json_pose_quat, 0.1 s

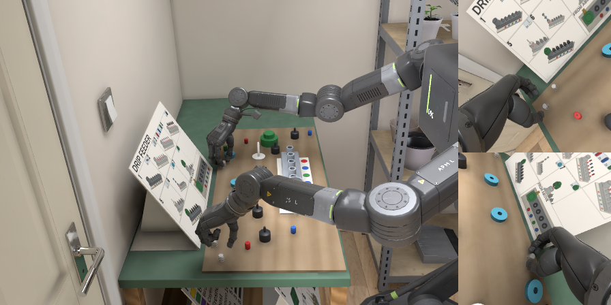R 654 -311 30, 0 1 -100, 74 67 0, 19, tips 15 28 124, 24 61 126, 7 63 125, -10 40 66, -21 39 60. L 649 169 73, 0 0 -100, -95 31 0, 37, tips 15 -21 124, 24 -73 125, 6 -73 126, -10 -40 66, -22 -39 59. Base. Camera 565 1095 843, 4 -87 -49, -100 -1 -7
{"right": {"position": [0.654, -0.311, 0.030], "rotation": [0.001, -0.405, -0.914, -0.003], "gripper": 0.019, "thumb": [0.015, 0.028, 0.124], "index": [0.024, 0.061, 0.126], "middle": [0.007, 0.063, 0.125], "ring": [-0.010, 0.040, 0.066], "little": [-0.021, 0.039, 0.060]}, "left": {"position": [0.649, 0.169, 0.073], "rotation": [0.001, -0.589, 0.808, 0.001], "gripper": 0.037, "thumb": [0.015, -0.021, 0.124], "index": [0.024, -0.073, 0.125], "middle": [0.006, -0.073, 0.126], "ring": [-0.010, -0.040, 0.066], "little": [-0.022, -0.039, 0.059]}, "base": [0.000, 0.000, 0.000]}

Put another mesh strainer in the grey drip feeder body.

{"right": {"position": [0.654, -0.311, 0.028], "gripper": 0.011, "thumb": [0.015, 0.032, 0.124], "index": [0.024, 0.055, 0.126], "middle": [0.007, 0.058, 0.125]}, "left": {"thumb": [0.015, -0.020, 0.124], "ring": [-0.010, -0.040, 0.065], "little": [-0.021, -0.039, 0.058]}}
